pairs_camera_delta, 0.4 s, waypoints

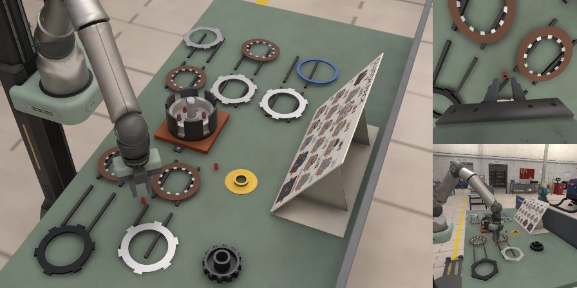R -191 119 1441, 1 69 73, 96 -22 19, 27. Base. Camera 1178, -1 -69 -73

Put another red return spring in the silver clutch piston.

position x=+1 y=+22 z=+26
